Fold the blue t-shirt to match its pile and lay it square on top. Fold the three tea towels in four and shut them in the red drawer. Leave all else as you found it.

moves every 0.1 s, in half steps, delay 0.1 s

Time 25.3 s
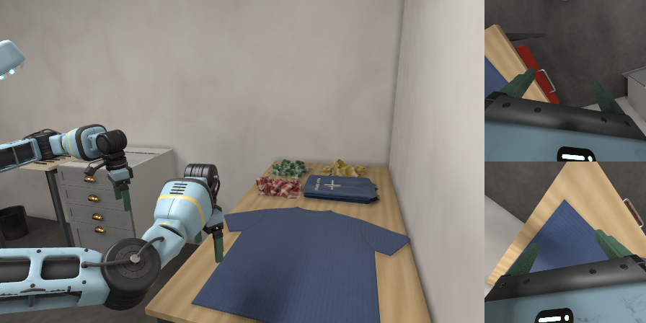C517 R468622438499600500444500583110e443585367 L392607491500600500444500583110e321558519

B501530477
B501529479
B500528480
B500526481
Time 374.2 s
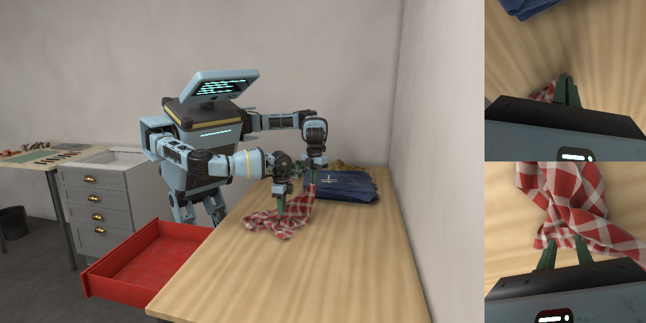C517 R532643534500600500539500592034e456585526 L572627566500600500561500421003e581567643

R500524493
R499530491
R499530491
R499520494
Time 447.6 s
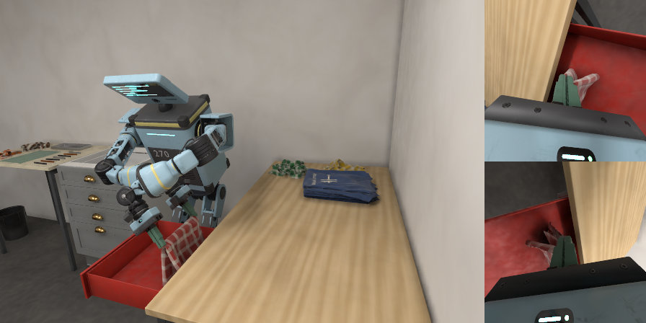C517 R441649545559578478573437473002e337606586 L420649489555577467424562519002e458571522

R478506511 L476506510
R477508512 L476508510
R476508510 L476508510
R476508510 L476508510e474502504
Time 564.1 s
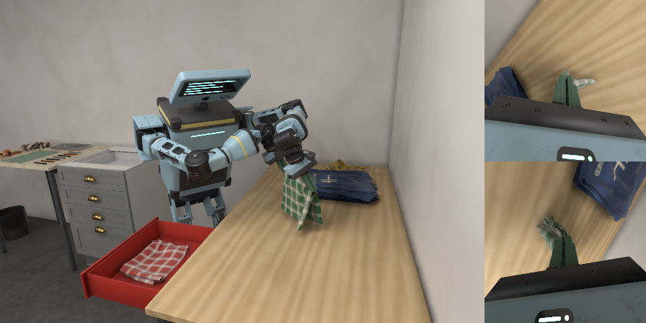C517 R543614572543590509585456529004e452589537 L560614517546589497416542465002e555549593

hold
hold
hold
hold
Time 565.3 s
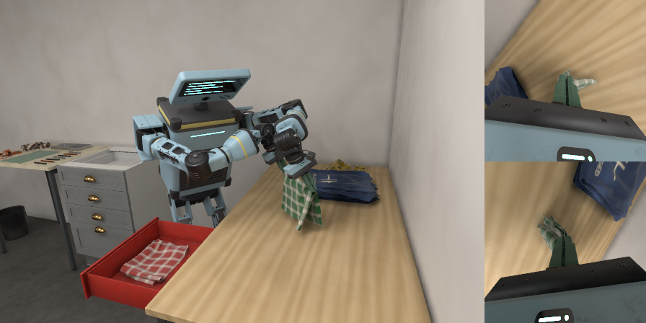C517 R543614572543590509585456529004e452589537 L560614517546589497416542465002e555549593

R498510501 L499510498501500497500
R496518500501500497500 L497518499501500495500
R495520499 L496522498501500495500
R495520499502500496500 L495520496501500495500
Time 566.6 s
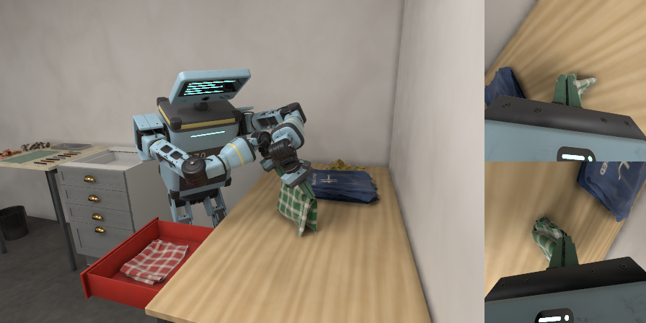C517 R541621572547588510583452529004e449595535 L559621517551586498419547465002e553553590

R500498500
hold
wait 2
B500500497
B499500488
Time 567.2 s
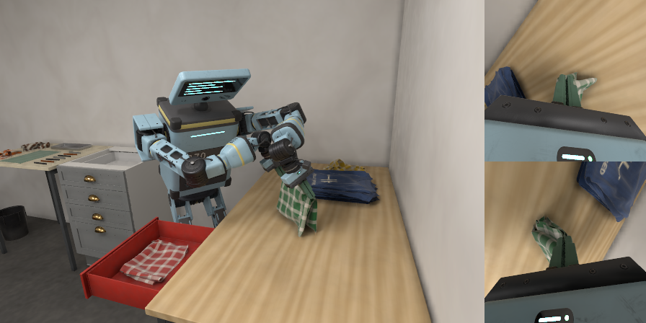C517 R541621572547588510583452528004e448595535 L558620517551586497419547465002e553553590

B497499476
B496498464
B495498453
B494498444
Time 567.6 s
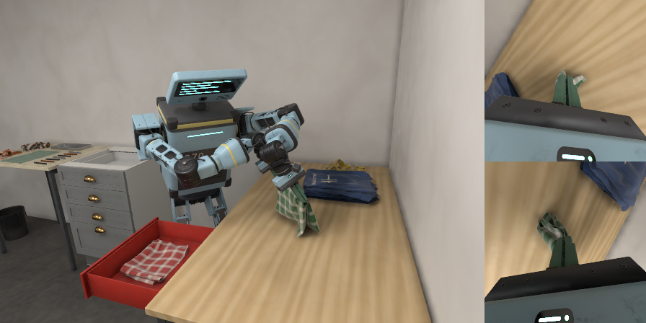C517 R533621562548588505586452520004e437595536 L544620506551586492416547474002e547553579

B494498436
B493498430
B492498426
B492497425
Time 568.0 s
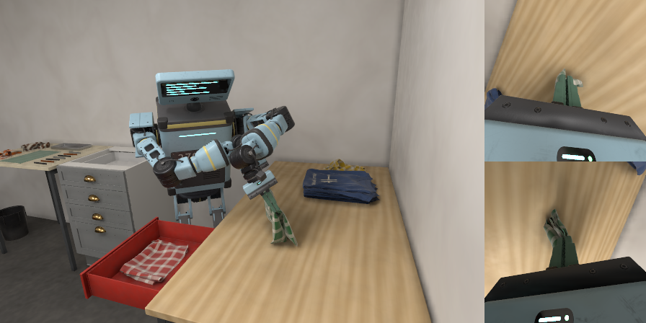C517 R514621546548588495588452501004e415595540 L513621488548586482412548492002e531553559

L500498500 B492497426
B493498429
B493498434
B494498441
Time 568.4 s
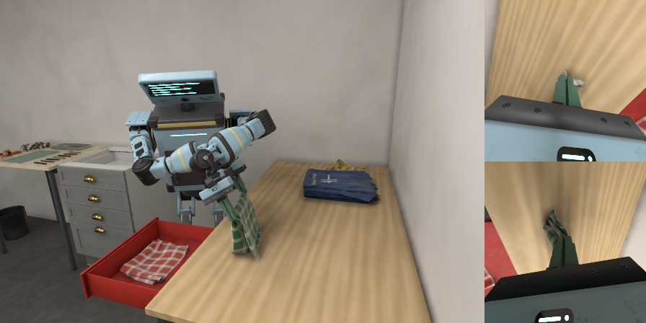C517 R491621533546588485586452482004e393595550 L478620478543586472413548512002e510553543

B495498450
B496499460
B497499471
B498499484
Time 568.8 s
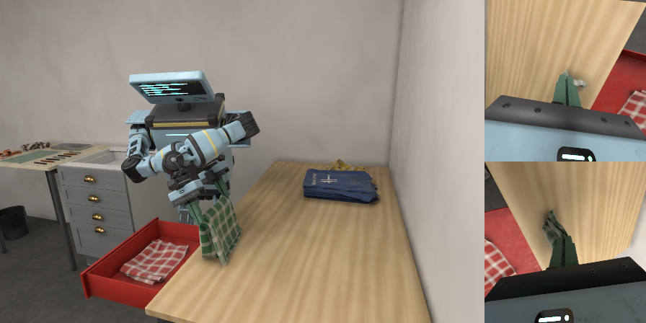C517 R477621529543588479583452472004e383595557 L457620475539586467415548522002e499553536

hold
hold
hold
hold
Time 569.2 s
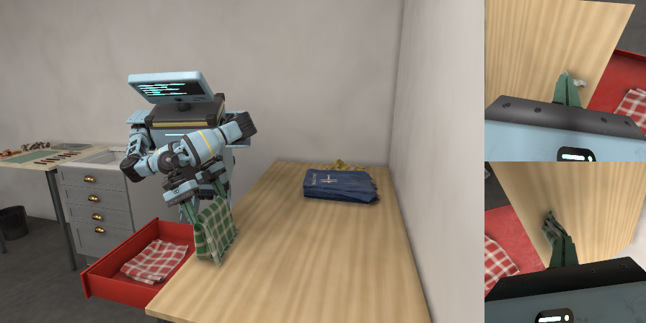C517 R476621529543588478583452470004e381595558 L455620475539586466415548523002e496553535

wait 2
B499498499
B498493495
B496485489
B493477484
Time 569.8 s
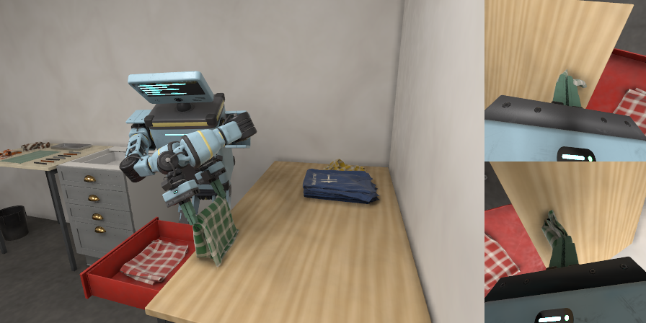C517 R473621529542588478583453469004e376595561 L452621476538586466415547524002e491553535

B492472481
B491472480
B492474481
B494479485
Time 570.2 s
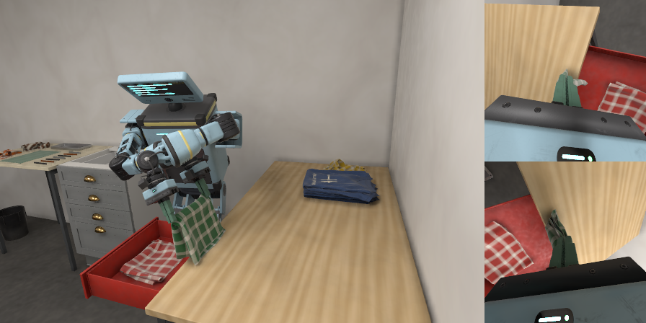C517 R454621533541588475580452465004e360595570 L430620481536586463417548529002e474553538

B496487491
hold
hold
hold
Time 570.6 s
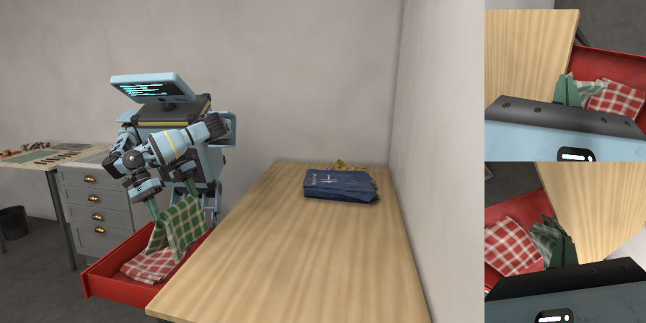C517 R447620535541588474579452463004e356595573 L421620483536585462418548531002e468553539

hold
hold
hold
hold
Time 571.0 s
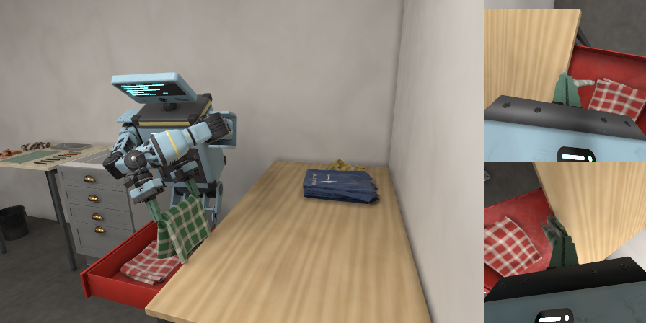C517 R448621534541588475580452463004e356595573 L422620483535586462418548531002e469553539

hold
hold
hold
hold
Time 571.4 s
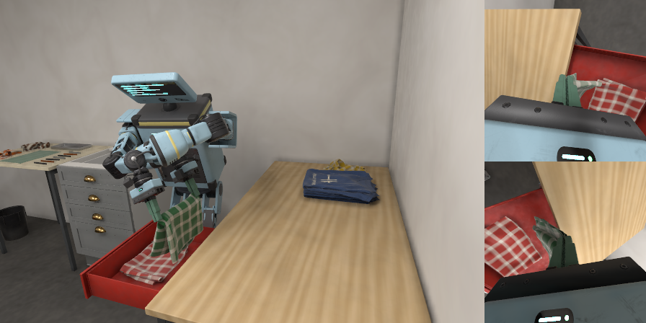C517 R448621534541588475580452463004e356595573 L422620483535586462418548531002e469553539

hold
L500500500
hold
hold
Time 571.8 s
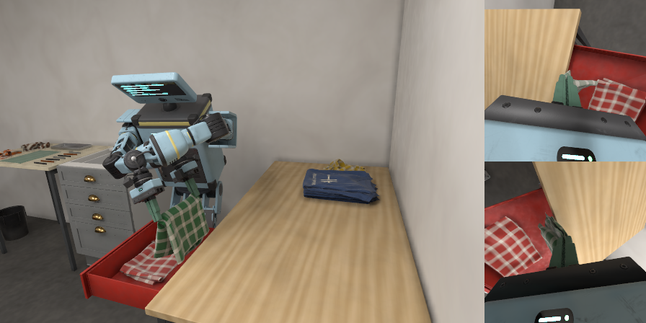C517 R448621534541588475580452463004e356595573 L422620483535586462418548531002e469553539

hold
hold
hold
hold
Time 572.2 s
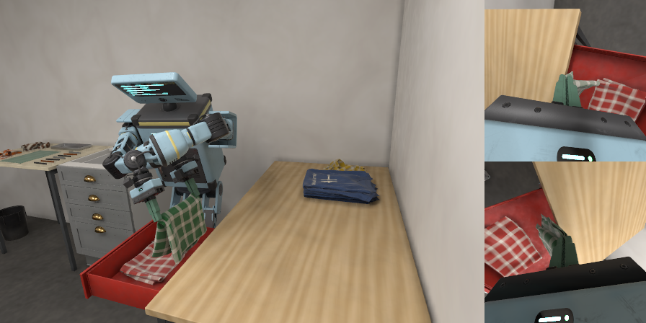C517 R448621534541588475580452463004e356595573 L422620483535586462418548531002e469553539

hold
hold
hold
hold
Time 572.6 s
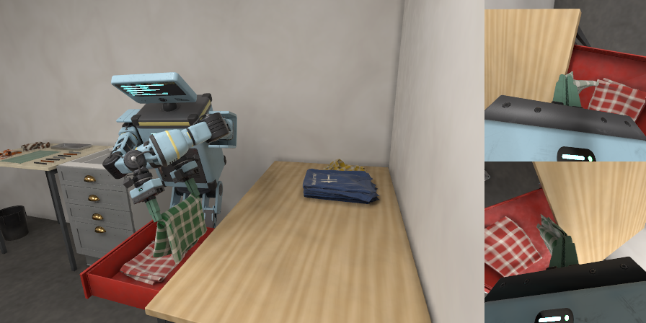C517 R448621534541588475580452463004e356595573 L422620483535586462418548531002e469553539

hold
hold
hold
hold
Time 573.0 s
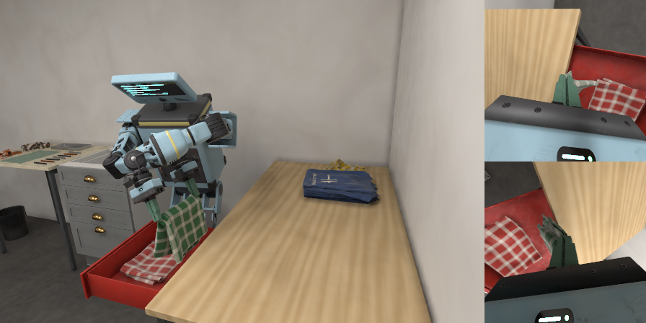C517 R448621534541588475580452463004e356595573 L422620483535586462418548531002e469553539

hold
hold
hold
hold
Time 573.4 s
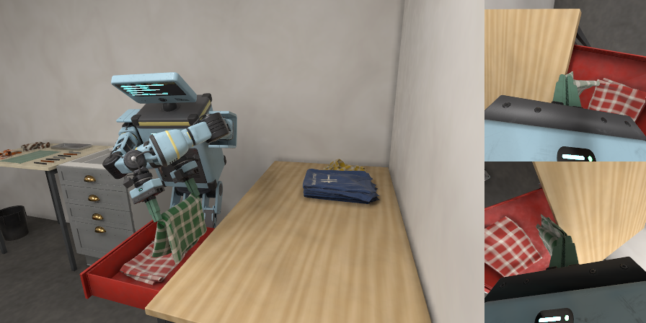C517 R448621534541588475580452463004e356595573 L422620483535586462418548531002e469553539

hold
hold
hold
hold
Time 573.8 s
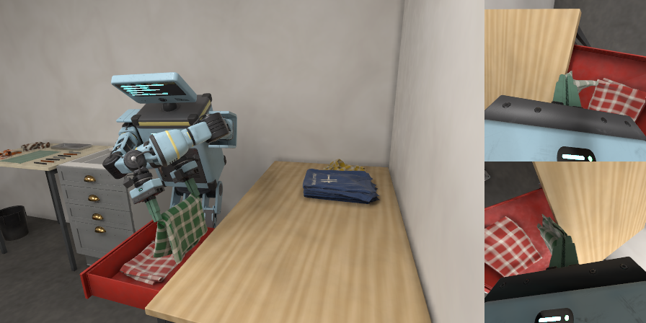C517 R448621534541588475580452463004e356595573 L422620483535586462418548531002e469553539

hold
hold
R500502500 L500502500
R501514506499496498500 L508514502499496498500
R502526511499490498500 L516526504499490498500
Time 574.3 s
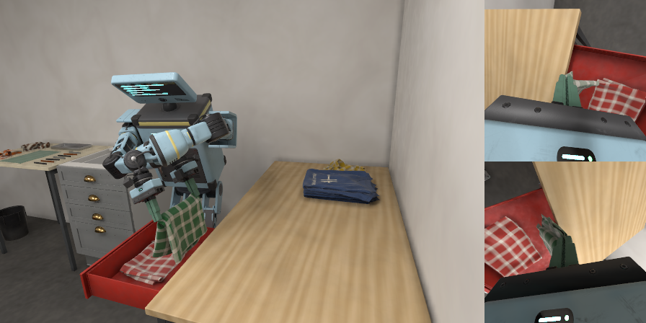C517 R448621534541588475580452463004e356596573 L423621483536586462418548531002e469553539

R501530513498490497500 L519530505499488498500
R503532512500492496500 L518530506498490497500
R502532511500492496500 L516532507500492496500
R502532511500494496500 L511532507500494496500
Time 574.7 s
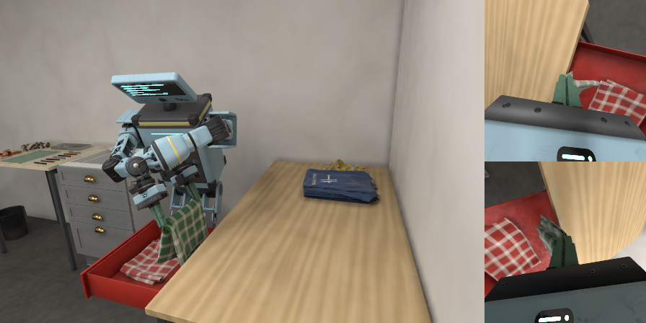C517 R449628537545586477581450469004e353602575 L427628484540584465416550523002e469557538

R504532510498498497500 L508532505498498497500
R504534510497500495500 L506534506498500497500
R504534507499500494500 L506534506497498495500
R504536507499498494500 L504536507499498494500
